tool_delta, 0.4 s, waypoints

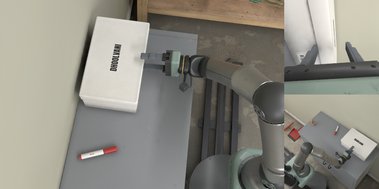R 20 1015 501, -99 9 14, -9 -100 1, 68. Camera 1133, 1 94 35, 100 -1 0

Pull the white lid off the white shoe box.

R500503512500500500499
